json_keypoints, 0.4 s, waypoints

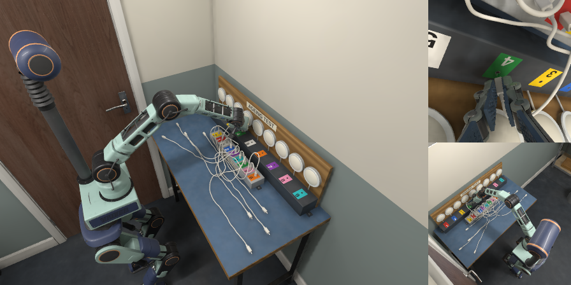R 755 95 114, 44 46 -77, -71 71 2, 11. Base. Camera 117 -855 1024, 32 67 -66, 89 -46 -4
{"arm": {"points": [701.5, 39.3, 206.7, 765.7, 83.6, 114.2, 743.9, 105.5, 114.7]}, "base": [0.0, 0.0, 0.000]}

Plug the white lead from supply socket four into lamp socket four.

{"arm": {"points": [699.6, 38.7, 205.8, 760.1, 86.9, 113.5, 746.0, 101.1, 113.9]}, "base": [-0.1, -0.1, 0.000]}
